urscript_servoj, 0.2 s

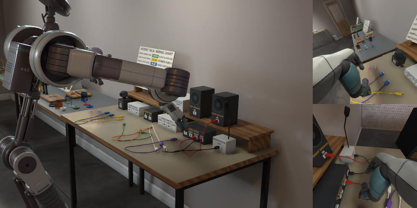R joints 93 35 -101 101 -130 101 2, 715 -189 894, 45 4 -89, -21 -97 -15, 20, tips 24 30 133, 25 87 135, 8 54 93. L joints 124 78 -122 123 -130 95 -37, 572 511 1036, 25 0 -97, 0 -100 0, 20, tips 24 -30 134, 25 -87 135, 8 -54 93. Torso joints 524. Base. Camera -589 -1731 1571, 57 78 -26, 81 -59 0
servoj([1.6219, 0.6192, -1.7658, 1.7626, -2.2711, 1.7559, 0.0429]) # right
rq_move(211) # right
set_thumb([0.024, 0.030, 0.133]) # right
set_index([0.025, 0.087, 0.135]) # right
set_middle([0.008, 0.054, 0.093]) # right
servoj([2.1723, 1.3576, -2.1339, 2.1508, -2.2603, 1.6550, -0.6508]) # left
rq_move(212) # left
set_thumb([0.024, -0.030, 0.134]) # left
set_index([0.025, -0.087, 0.135]) # left
set_middle([0.008, -0.054, 0.093]) # left
set_torso([0.524])
set_base([0.000, 0.000, 0.0000])

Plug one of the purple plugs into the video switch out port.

servoj([1.6582, 0.4831, -1.8497, 1.7182, -2.1868, 1.8176, 0.0958]) # right
set_thumb([0.024, 0.029, 0.133]) # right
set_middle([0.008, 0.054, 0.092]) # right
servoj([2.1716, 1.3579, -2.1344, 2.1521, -2.2609, 1.6550, -0.6499]) # left
set_middle([0.008, -0.055, 0.093]) # left
set_base([0.000, 0.000, -0.0001])
